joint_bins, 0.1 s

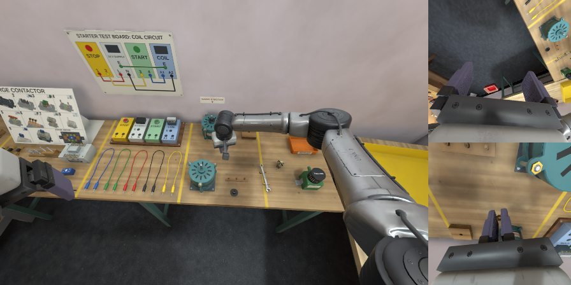R joints 67 51 -87 88 75 -75 -117, 542 -339 113, 0 0 -100, 41 91 0, 9. L joints 111 38 -85 109 112 -101 74, 448 143 493, 0 0 -100, 0 -100 0, 94. Torso joints 423. Base. Camera 218 -44 763, 47 -35 -81, -60 -80 0

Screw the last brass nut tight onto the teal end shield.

131 120 127 129 127 125 108 0 128 128 128 128 128 128 128 255 128 128 128 128
